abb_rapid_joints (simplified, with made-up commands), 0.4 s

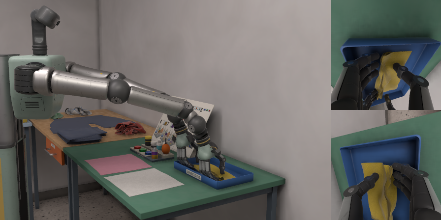R joints 86 6 -135 25 -40 25 -75, 829 -231 33, 39 3 -92, -81 -45 -36, 32, tips 0 -25 145, 23 23 147, 0 24 146, -23 24 146. L joints 87 -20 -134 24 -50 21 -1, 747 -66 35, 35 -6 -93, 84 47 28, 32, tips 0 26 145, 23 -24 147, 0 -24 146, -23 -24 147. Torso joints 716. Base. Camera 534 -1748 566, 5 98 -17, 100 -5 0
T_ROB_R: MoveAbsJ [86.4,6.0,-134.6,24.9,-40.0,25.2,-75.2], v10, fine, tool0;
T_ROB_R: g_MoveTo 31.8;
T_ROB_R: Set_thumb [0.0,-25.3,145.0];
T_ROB_R: Set_index [23.0,23.3,146.8];
T_ROB_R: Set_middle [0.0,24.2,146.3];
T_ROB_R: Set_ring [-23.0,24.4,146.2];
T_ROB_L: MoveAbsJ [86.5,-20.5,-133.8,24.3,-49.8,20.6,-0.8], v10, fine, tool0;
T_ROB_L: g_MoveTo 31.7;
T_ROB_L: Set_thumb [0.0,25.6,144.8];
T_ROB_L: Set_index [23.0,-23.8,146.6];
T_ROB_L: Set_middle [0.0,-23.8,146.3];
T_ROB_L: Set_ring [-23.0,-23.8,146.8];
Set_torso [716.4];
Set_base [0.0,0.0,0.0];

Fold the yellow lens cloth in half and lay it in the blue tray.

T_ROB_R: MoveAbsJ [87.4,6.9,-133.5,27.1,-40.4,23.6,-75.4], v30, fine, tool0;
T_ROB_R: g_MoveTo 32.5;
T_ROB_R: Set_thumb [0.0,-25.5,145.2];
T_ROB_R: Set_index [23.0,23.8,146.1];
T_ROB_R: Set_middle [0.0,24.5,146.3];
T_ROB_R: Set_ring [-23.0,28.2,147.2];
T_ROB_L: MoveAbsJ [87.3,-20.0,-132.9,25.3,-50.3,20.1,-1.0], v20, fine, tool0;
T_ROB_L: g_MoveTo 32.1;
T_ROB_L: Set_thumb [0.0,25.7,144.6];
T_ROB_L: Set_index [23.0,-25.0,145.9];
T_ROB_L: Set_middle [0.0,-24.0,146.3];
T_ROB_L: Set_ring [-23.0,-24.6,146.5];
Set_base [-0.1,0.1,0.0];
